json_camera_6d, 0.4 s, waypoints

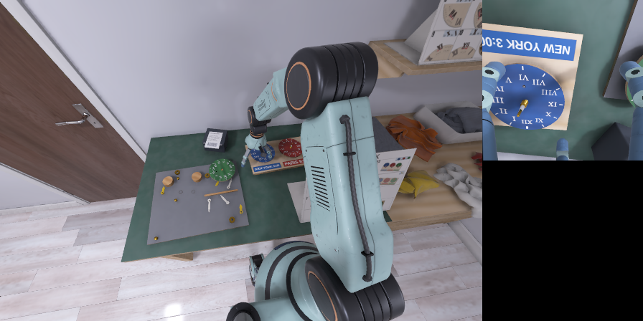R 65 -30 805, -1 55 83, -98 -18 11, 142, tips 0 -82 146, 71 41 146, -71 40 147. Base. Head -7 56. Camera 734, 0 -56 -83
{"arm": {"position": [0.065, -0.030, 0.805], "rotation": [-0.212, 0.814, -0.541, -0.977, -0.181, 0.111], "gripper": 0.142, "thumb": [0.000, -0.082, 0.146], "index": [0.071, 0.041, 0.146], "middle": [-0.071, 0.040, 0.147]}, "base": [0.000, 0.000, 0.000], "head": [-0.128, 0.973]}

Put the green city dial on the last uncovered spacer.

{"arm": {"position": [-0.085, 0.014, 0.771], "rotation": [-0.421, 0.746, -0.516, -0.907, -0.351, 0.232], "gripper": 0.142, "thumb": [0.000, -0.082, 0.146], "index": [0.071, 0.041, 0.146], "middle": [-0.071, 0.040, 0.146]}, "base": [0.000, 0.000, 0.000], "head": [-0.128, 0.973]}
